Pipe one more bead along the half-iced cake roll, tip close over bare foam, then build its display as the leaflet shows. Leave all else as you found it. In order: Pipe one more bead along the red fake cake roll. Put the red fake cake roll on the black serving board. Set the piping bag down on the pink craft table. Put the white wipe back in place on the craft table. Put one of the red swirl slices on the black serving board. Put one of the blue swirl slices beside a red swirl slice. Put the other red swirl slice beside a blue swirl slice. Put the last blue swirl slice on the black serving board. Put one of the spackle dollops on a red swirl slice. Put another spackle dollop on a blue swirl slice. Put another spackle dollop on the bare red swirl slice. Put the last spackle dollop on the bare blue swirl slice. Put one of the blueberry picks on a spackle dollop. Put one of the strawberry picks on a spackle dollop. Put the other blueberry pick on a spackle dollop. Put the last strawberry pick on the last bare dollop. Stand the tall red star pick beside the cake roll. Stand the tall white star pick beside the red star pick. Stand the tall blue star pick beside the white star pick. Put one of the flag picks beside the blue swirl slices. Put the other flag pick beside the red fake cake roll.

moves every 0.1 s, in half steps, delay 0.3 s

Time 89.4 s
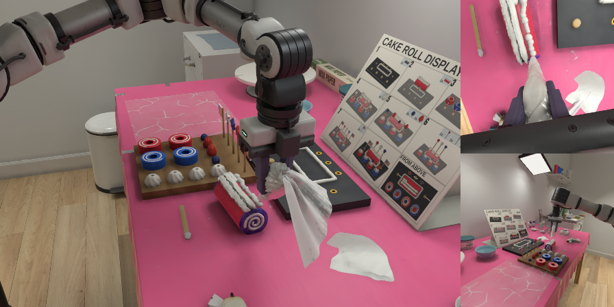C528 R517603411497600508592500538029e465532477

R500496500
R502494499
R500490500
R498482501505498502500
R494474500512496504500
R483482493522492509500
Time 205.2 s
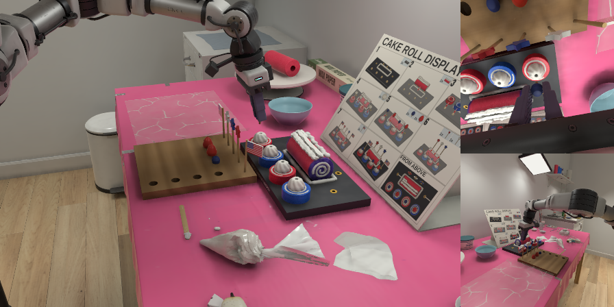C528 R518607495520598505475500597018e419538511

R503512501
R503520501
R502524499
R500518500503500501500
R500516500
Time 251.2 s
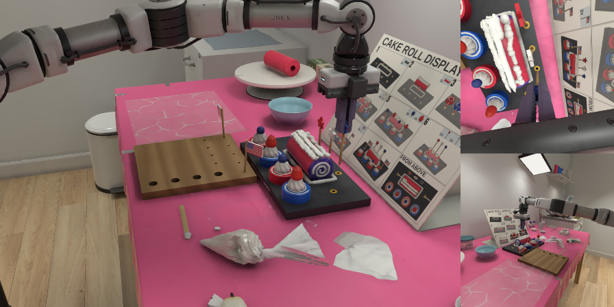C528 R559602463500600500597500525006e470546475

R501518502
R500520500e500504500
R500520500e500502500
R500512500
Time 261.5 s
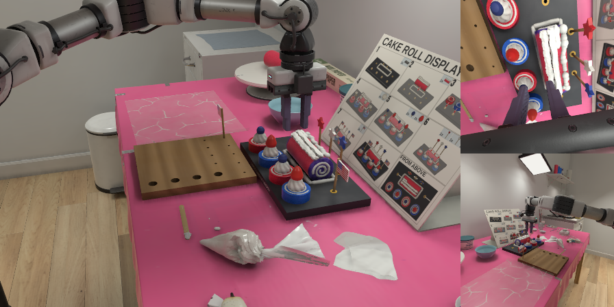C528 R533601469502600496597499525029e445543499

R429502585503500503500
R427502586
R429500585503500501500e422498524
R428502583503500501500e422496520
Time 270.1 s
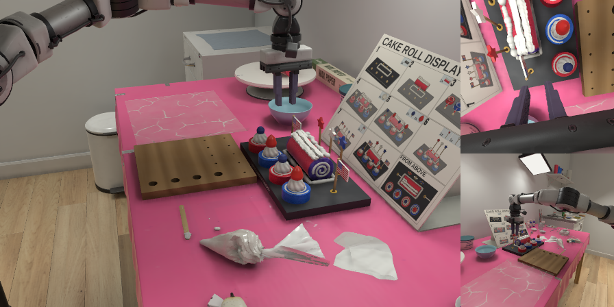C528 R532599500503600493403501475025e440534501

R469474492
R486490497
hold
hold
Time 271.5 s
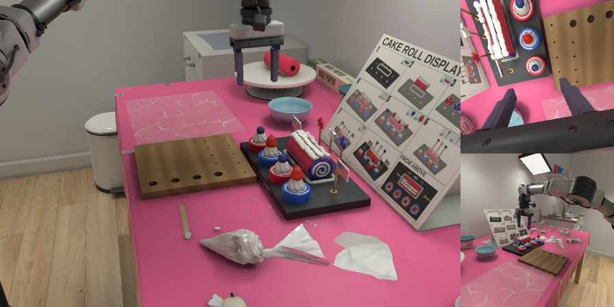C528 R516585496502600493403500475070e424527506

done
